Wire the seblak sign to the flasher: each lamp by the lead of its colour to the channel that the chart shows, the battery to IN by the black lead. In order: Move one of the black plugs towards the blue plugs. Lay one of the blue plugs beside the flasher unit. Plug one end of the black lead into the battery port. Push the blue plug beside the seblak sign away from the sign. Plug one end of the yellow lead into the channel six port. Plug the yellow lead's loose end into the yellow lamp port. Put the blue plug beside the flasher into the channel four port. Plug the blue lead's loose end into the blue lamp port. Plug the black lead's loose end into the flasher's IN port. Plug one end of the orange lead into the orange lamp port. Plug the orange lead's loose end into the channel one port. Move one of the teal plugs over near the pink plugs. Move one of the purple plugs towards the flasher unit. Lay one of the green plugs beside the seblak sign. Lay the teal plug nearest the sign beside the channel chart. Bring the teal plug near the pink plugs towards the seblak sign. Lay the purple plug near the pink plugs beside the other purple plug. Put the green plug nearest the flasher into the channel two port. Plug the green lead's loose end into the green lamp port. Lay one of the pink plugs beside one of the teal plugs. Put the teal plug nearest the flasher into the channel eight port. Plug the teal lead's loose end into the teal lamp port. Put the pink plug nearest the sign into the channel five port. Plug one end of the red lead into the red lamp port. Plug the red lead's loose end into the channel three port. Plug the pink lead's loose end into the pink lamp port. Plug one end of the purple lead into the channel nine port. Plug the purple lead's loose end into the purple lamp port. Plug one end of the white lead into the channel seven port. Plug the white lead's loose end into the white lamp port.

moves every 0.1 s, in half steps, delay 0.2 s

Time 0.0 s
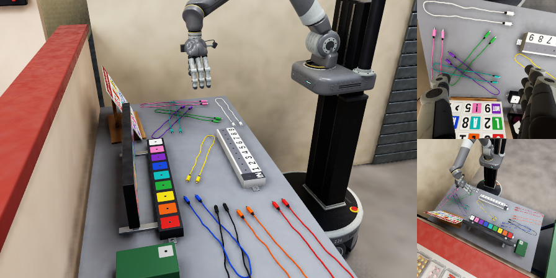C529 R482627624500600500531500405152t500408676i530590678m500590678r470590678e571515630

hold
Ri500503499r500503499
Ri500513494r500513494
Ri500520490r500520490
Ri500528482r500528482
Ri500522485r500522485
Ri500515489r500515489
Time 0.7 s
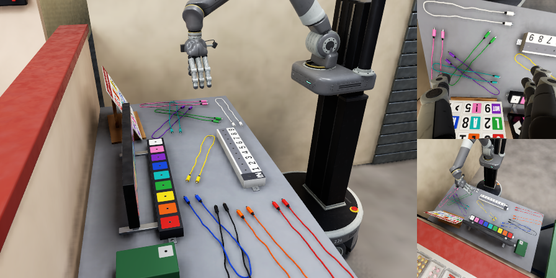C529 R482627624500600500531500405152t500408676i530609669m500590678r470609669e571515630

Ri500508494r500508494
hold
Rt500501500m500499500
R500494500t500509500m500491500
R500484500t500512500m500488500
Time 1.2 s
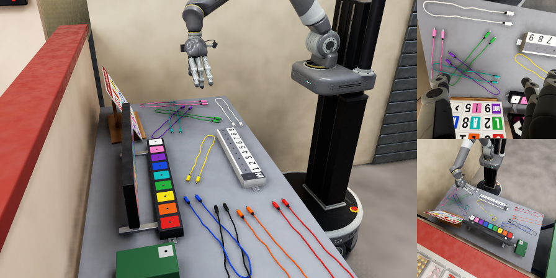C529 R482627624500600500531500405152t500407676i530624658m500590678r470624658e571515630

R500478500t500511500m500489500
R500476500t500509499m500490499
R500484500t500508499m500489499
R500494500t500507500m500489500
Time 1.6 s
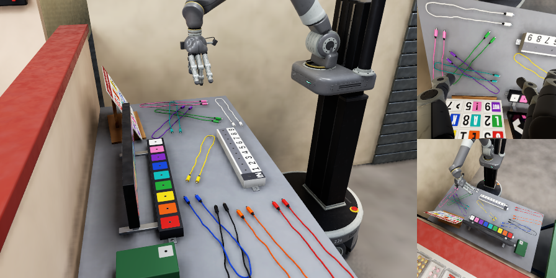C529 R482623624500600500531500405133t500420676i530624658m500576679r470624658e572514630

Rt500507500m500488500
Rt500507500m500488500
Rt500507500m500488500
Rt500508500m500488500 B500500503
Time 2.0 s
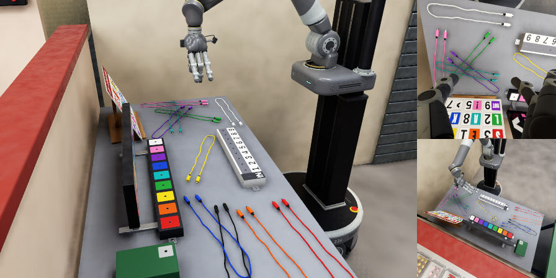C529 R482622624500600500531500405110t500428676i530624658m500562678r470624658e572513630

Rt500508499m500488499 B500500511
Rt500509500m500488495 B500500523
R501500497t500510500m500488489 B500500536
Rt500510500m500486483 B500500546
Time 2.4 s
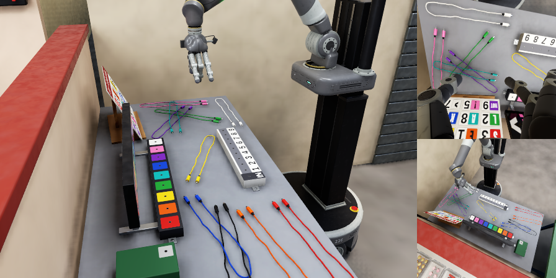C529 R483622619500600500534500406087t500437676i530624658m500547677r470624658e573513628

R501500497t500510500m500489487 B500500555
Rt500509500m500490493 B500500563
R501500497t500511493m500490498 B500500569
Rt500512489m500494499 B500500573
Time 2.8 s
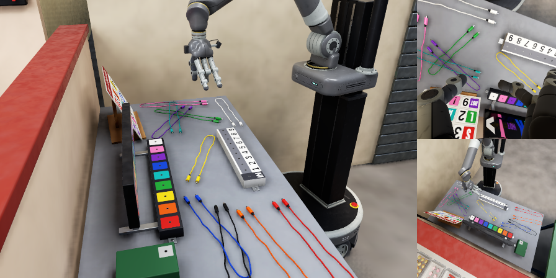C529 R490623593500600500549500413062t500447676i530624658m500532661r470624658e577513617

Rt500512485m500494499 B500500575
Rt500513487m500495500 B500500575
Rt500510491m500496500 B500500572
Rt500508496 B500500568
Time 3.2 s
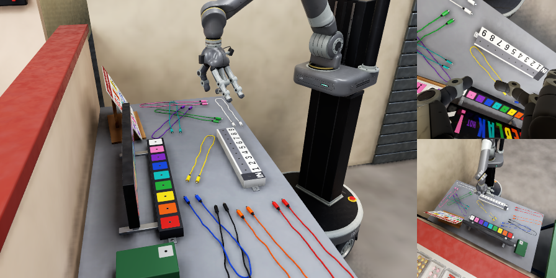C529 R506623560500600500568500426038t500462662i530624658m500524660r470624658e585513604

Rt500505499 B500500563
Rt500505500 B500500555
B500500545
R499500503t500505499i500499500m500494498r500499500 B500500534
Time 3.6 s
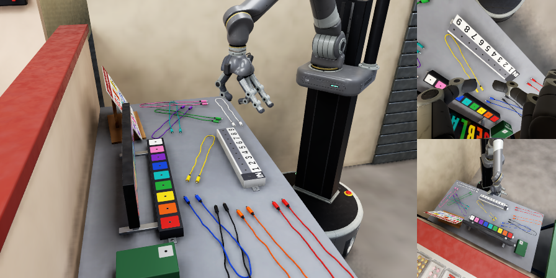C529 R526623535500600500581500441028t500471658i530624658m500522660r470624658e595513594

Rt500503500i500501499m500499500r500501499 B500500523
Rt500503499i500501499m500494498r500501499 B500500511
R497500503t500502501i500505495m500503501r500505495 B504500503
Ri500504496r500504496 B514500500
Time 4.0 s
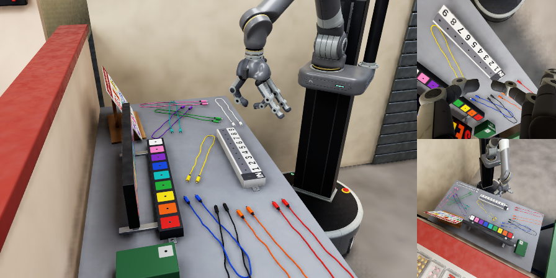C529 R535623527500600500585500447021t500474657i530621660m500519659r470621660e599513591

B526500499
Rt500501500i500503497r500503497 B537500499
R498502496 B547500499
B554500499
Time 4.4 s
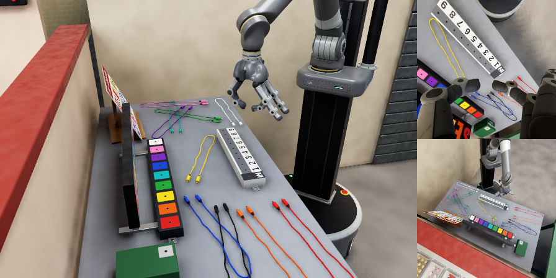C529 R529623519500600500585500447022t500476658i530621660m500521660r470621660e593513582

Ri500503497r500503497 B560500500
B563500500
B563500500
Ri500503497r500503497 B560500500
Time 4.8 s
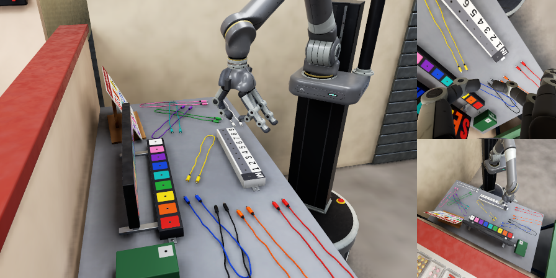C529 R515623497500600500585500447022t500476658i530620661m500522660r470620661e580513560

B555500500
Ri500503497r500503497 B548500500
Ri500503497r500503497 B539500500
Ri500503497r500503497 B528500500
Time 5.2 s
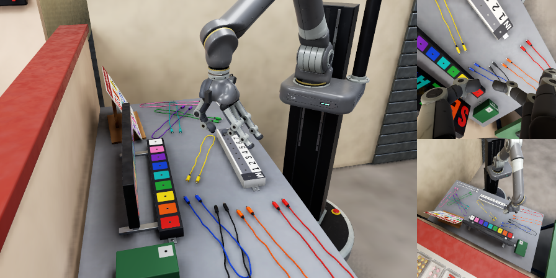C529 R502623476500600500585500447022t500476658i530619662m500522660r470619662e566513539

Ri500506494r500506494 B516500500
hold
hold
hold
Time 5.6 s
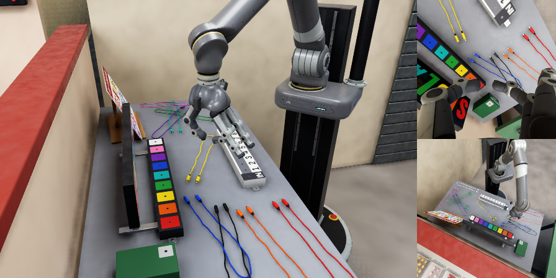C529 R497623469500600500585500447022t500476658i530618663m500522660r470618663e562513532

hold
R502500490499492498500t500502500m500498500
R506502480499482498500t500503499i500505495m500496498r500505495
R511512462497464497500t500502500i500506495m500498500r500506495
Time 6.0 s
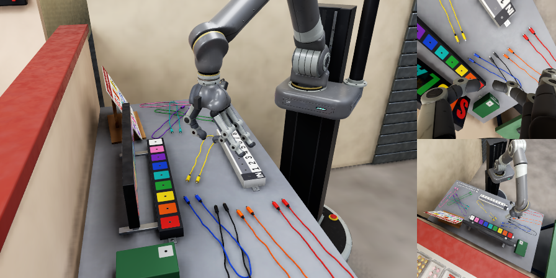C529 R498623468501600500586499449022t500476658i530619662m500522660r470619662e562514532

R517528444495448494500t500503499i500504496m500494498r500504496
R516554442495448494500t500500501i500503497m500501501r500503497
R515576450494454496500i500503497r500503497
R511590466495468498500t500499500
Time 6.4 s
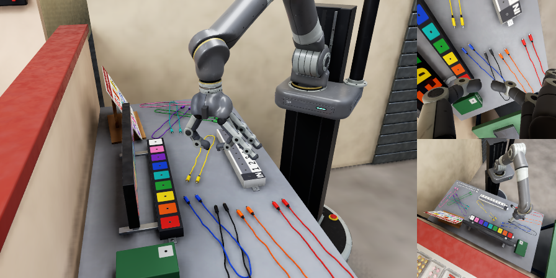C529 R501629458505600498598495481015t500479658i530622660m500517659r470622660e557519527

R506598484496484500500
R502602495
R500602500
R501596502e479540472
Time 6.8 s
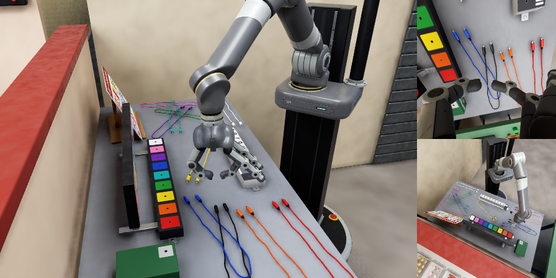C529 R503651453507600497600493497018t500478658i530624657m500520660r470624657e550528520

R499584503e484538474
R500558500
R500534500
R501514502
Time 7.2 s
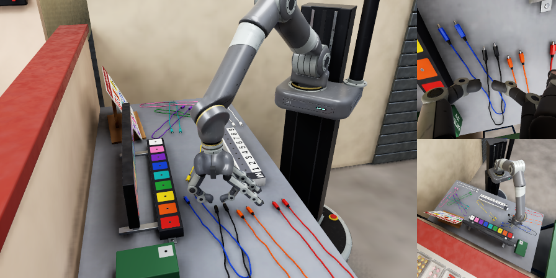C529 R503669453507600497600493497018t500478658i530624657m500520660r470624657e546537515

hold
hold
hold
hold
R500518520502498499500
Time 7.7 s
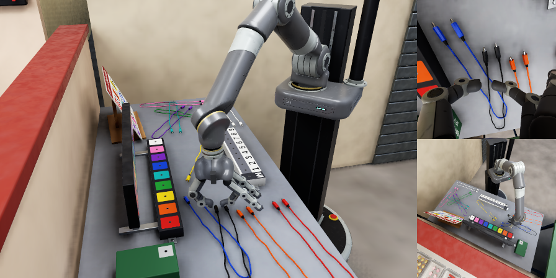C529 R503671453506600496600494497018t500478658i530624657m500520660r470624657e545537514

R502536539
R502542543502500499500
R500538535503500501500
R500532520
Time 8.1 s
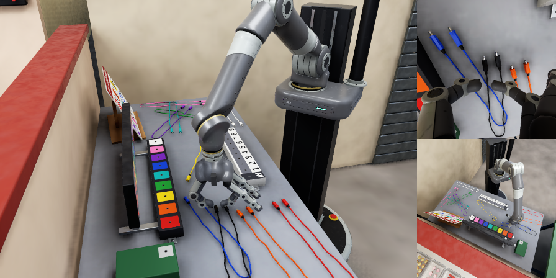C529 R503677459507600498600493497018t500478658i530624657m500520660r470624657e543538515

R501524506
R500514500
R500508500
R500504500
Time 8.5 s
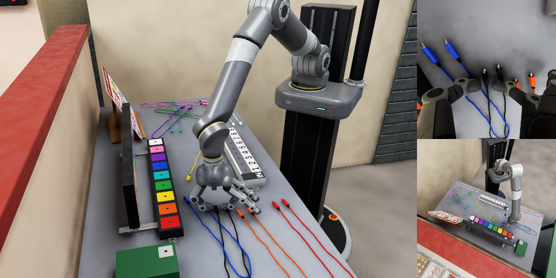C529 R503682462506600498600494498018t500478658i530624657m500520660r470624657e542541514

hold
hold
hold
Rt500505500m500495500
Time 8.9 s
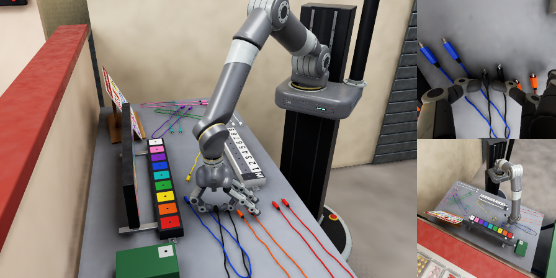C529 R503683462506600498600494498018t500478658i530624657m500520660r470624657e541541514

hold
Rt500505500m500495500
Rt500504500m500495500
Rt500503500m500495500
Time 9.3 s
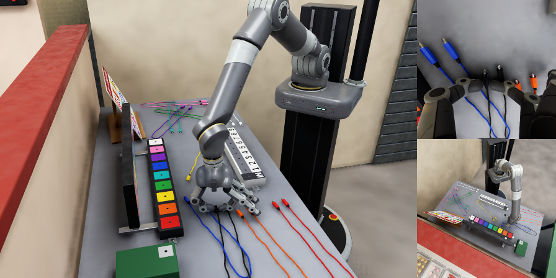C529 R503683462506600498600494498010t500482658i530624657m500515660r470624657e541541514

Rt500503500m500495500
Rt500501500m500498500
Rt500506496i500497503m500489493r500497503
Rt500513491i500493506m500478485r500493506
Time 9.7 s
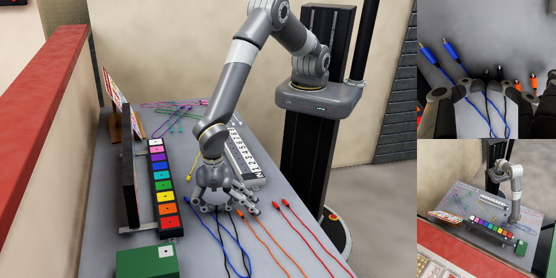C529 R503683462506600498600494498005t500484658i530624657m500512661r470624657e541541514

Rt500518487m500471478
Ri500492506r500492506
Rt500520486i500492506m500470478r500492506
Ri500492506r500492506
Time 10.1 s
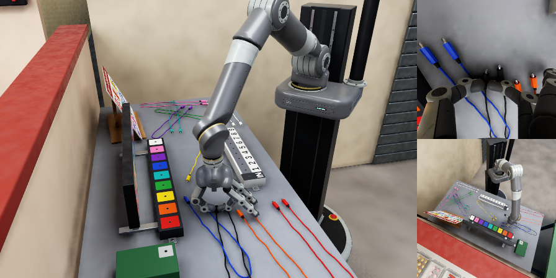C529 R503683462506600498600494498004t500484659i530617663m500512660r470617663e541541514

Ri500492505r500492505
Ri500492505r500492505
Ri500492505r500492505
Ri500492505r500492505
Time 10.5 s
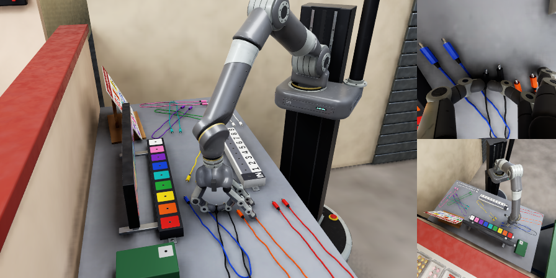C529 R503683462506600498600494498004t500484659i530608670m500511660r470608670e541541514

hold
hold
R500490500
R500476500500498500500
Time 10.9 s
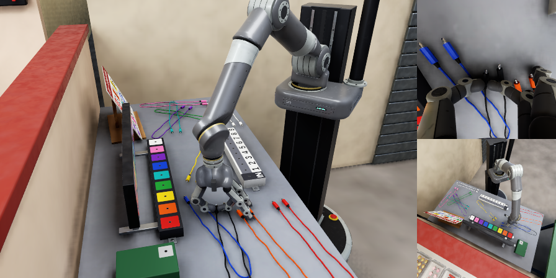C529 R503683462506600498600494498004t500484659i530602674m500511660r470601674e541541514

R492458497500492500500
R482450495499486503500
R465462490500472504500
R452482486502460505500
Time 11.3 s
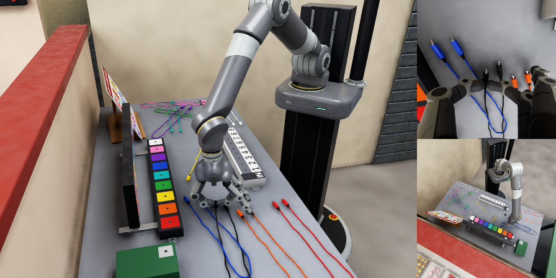C529 R501675461506600498600494504004t500484659i530600675m500511660r470600675e542537517

R457510486502466505500
R472530491502478504500
R488538497501488502500e491528484
R496534500
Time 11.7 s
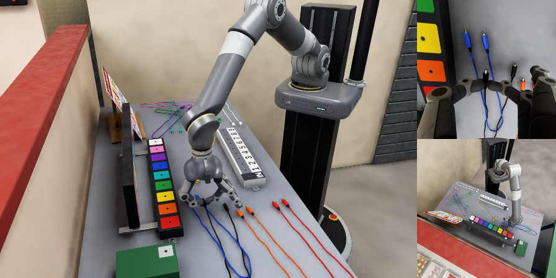C529 R493676459503600501596497528004t500484659i530600675m500511660r470600675e538542516

R500526500t500521485i500499500m500471480r500499500
R500520500
R500518500
R503516501i500497501m500471479
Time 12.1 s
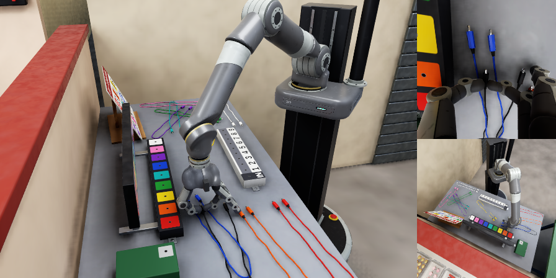C529 R492681459504600501595496530004t500484659i530599675m500511661r470605671e537546514

hold
hold
Ri500498501m500470478r500492505
hold
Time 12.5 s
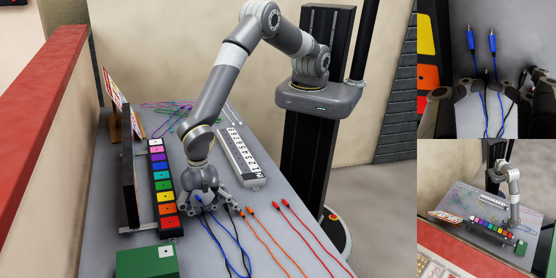C529 R492682459505600501595495530004t500484659i530596676m500512661r470606671e535547515

R500500500500500500500
Rt500520484r500494503
hold
hold
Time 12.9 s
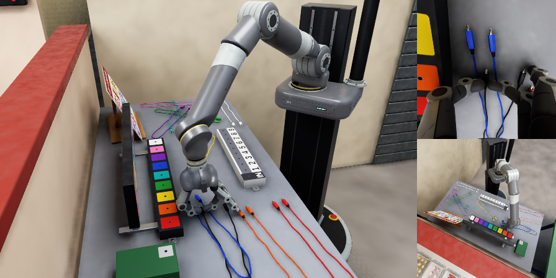C529 R492681459508600501595492530004t500484659i530595676m500512661r470602673e534548515

Rr500495502
hold
R500500500500500500500r500493503
hold
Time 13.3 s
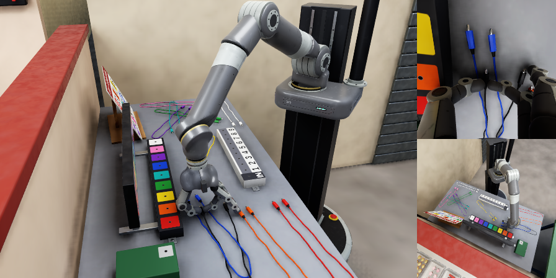C529 R492681459507600501595493530004t500484659i530595676m500512661r470603672e535547515

Rr500494503
hold
Rt500518487m500474482r500495502
R500508500501500506500t500508495m500488494r500498501
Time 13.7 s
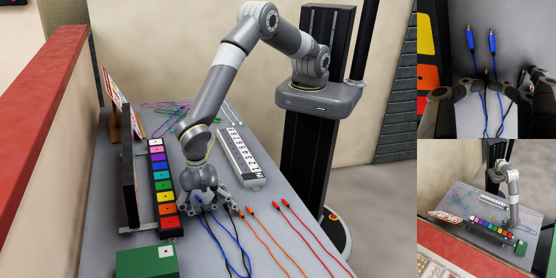C529 R492681459508600501595492530004t500484659i530595676m500512661r470599674e534547515

R502512499501500513500t500499500m500500501r500501500
R503512501t500498500m500502500r500498501
R503510501499502507500t500496500m500503500
R501510502499502507500t500495500m500505499r500495503
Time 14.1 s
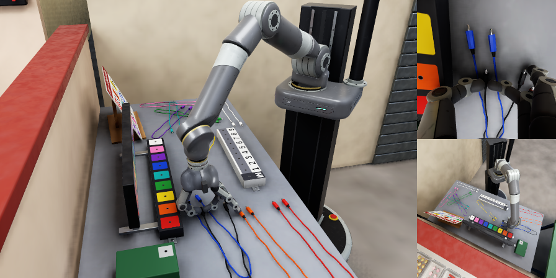C529 R492681459505600501595495530005t500484659i530595676m500512661r470606670e536547515

R502510499t500492499i500511494m500510499r500503498
Ri500514492m500508499r500510493
Rt500496499i500528482r500512492
Ri500521486m500502500r500511492
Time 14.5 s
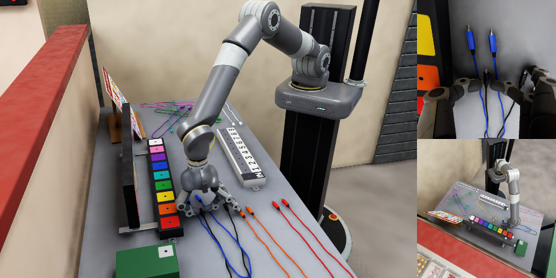C529 R492682459505600500596495529019t500477658i530602672m500520660r470611667e535547515

Ri500514489r500510492
Rr500507494
R498498501i500502498r500504497
Ri500502498
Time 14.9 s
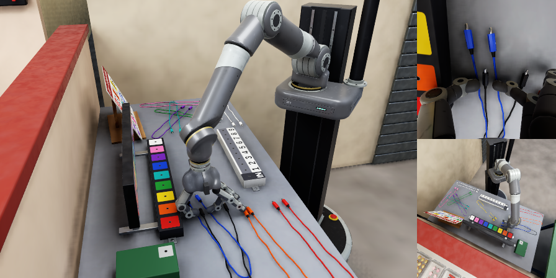C529 R492683459502600501596497529023t500476658i530622659m500522660r470623658e537547514

R500496500
R500488500
R500476500
R500460500
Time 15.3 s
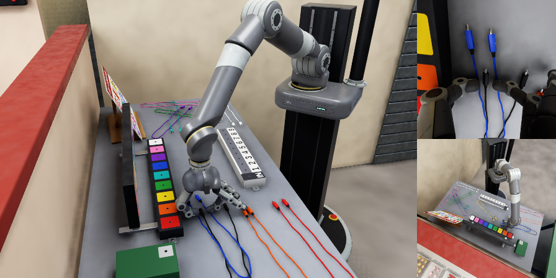C529 R492682459502600501596498529023t500476658i530624657m500522660r470625657e537546514

R500446500
R500458500
hold
R500500500
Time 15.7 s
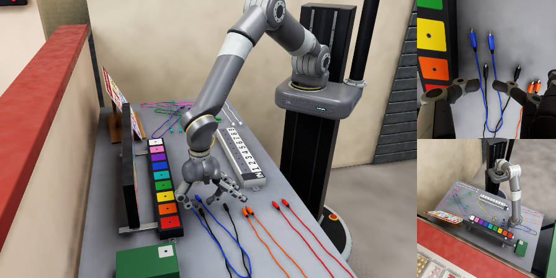C529 R492672459502600500596498529023t500476658i530624657m500522660r470625657e539540517

hold
Rt500502500m500498500
R501498502503496501500t500503499i500499501m500496498r500499501
R501494506506492504500t500502500i500501500m500498500r500499500
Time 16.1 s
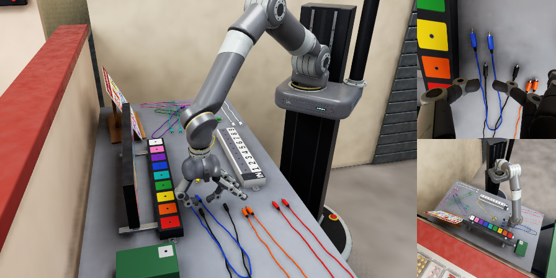C529 R492672459502600500596498529022t500476658i530624657m500522660r470625657e539540517

R505492515510484507500t500503499i500499501m500495498r500499501
R508492527516472511500t500500501i500501500m500501501r500501499e516488497
R510498533530462513500r500504496e526498480
R511500534542460516500m500502501r500503497
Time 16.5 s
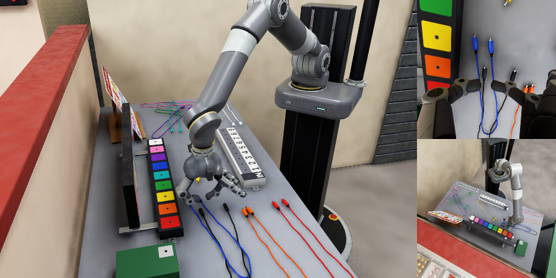C529 R493671462496600508591500542016t500478657i530624657m500518659r470622659e542538516

R511502524545470517500
R507502515540482517500r500503497
R501500508525490513500
R501500502511496506500
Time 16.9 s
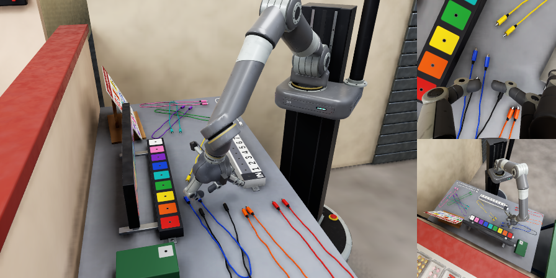C529 R494671469481592534579494561018t500478658i530625657m500519660r470622659e551542506

hold
hold
hold
hold
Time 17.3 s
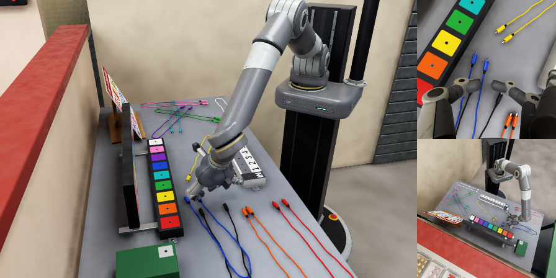C529 R494670469478590539578493562018t500478658i530625657m500519660r470622659e553544504

R488520516499500498500
R475540533497500499500
R473548534497500499500
R479542527
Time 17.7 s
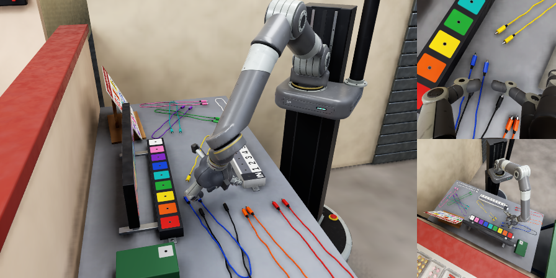C529 R492675473478590538578493562018t500478658i530625657m500519660r470622659e550546504

R489534516497498499500
R496524506
R500514500500500500500
R501510497
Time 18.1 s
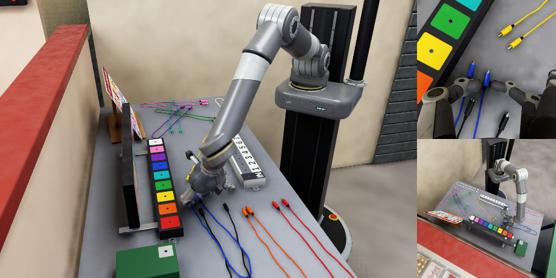C529 R489683476479591537578493563018t500478658i530625657m500519660r470622659e547549504

R500506500
Rr500502498
Rr500503498
hold
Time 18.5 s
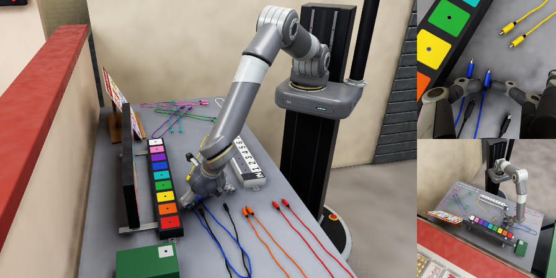C529 R489684476478590537578493563018t500478658i530625657m500519660r470622659e547550504

Rt500504500m500496500r500503497
R501500502t500505500m500495500r500501499
R501498502
Rt500504500m500495500
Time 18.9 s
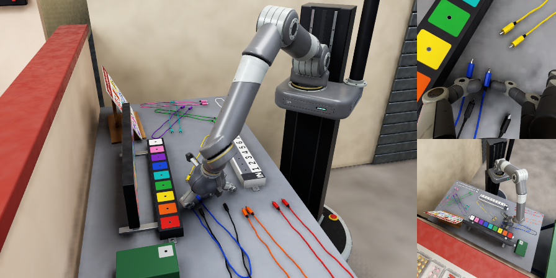C529 R489684476478590537578493563013t500480658i530625657m500517660r470625657e547550504

R498498501t500503500m500495500
Rt500503500m500495500
Rt500504500m500495500
Rt500503498i500499501m500494497r500499501
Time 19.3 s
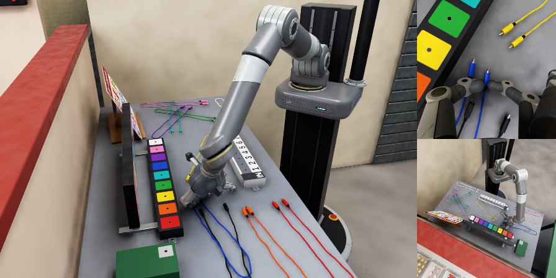C529 R489683476479590537578493563005t500484658i530625657m500512660r470625657e547549504

Rt500504498i500495504m500493496r500496504
Rt500505497i500494505m500491495r500494505
Ri500494505
Rt500506497i500494505m500490495
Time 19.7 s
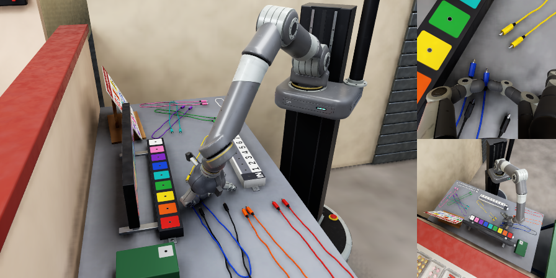C529 R489683476479590537578493562005t500484658i530621660m500512661r470622660e547549504

Ri500495504m500489494r500496503
Rt500507496i500495503r500494504
Ri500496502m500488493
Rt500508496i500497502m500487493r500494504
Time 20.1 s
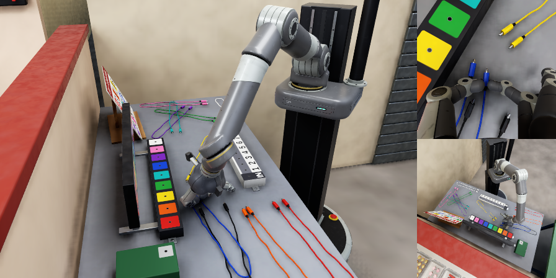C529 R489683476479590537578493563004t500484658i530615665m500512661r470618663e547549504

hold
Rt500509495i500498501m500486492r500495504
R500502500i500498501m500485491r500497503
Rt500507496i500502499m500488493r500498502
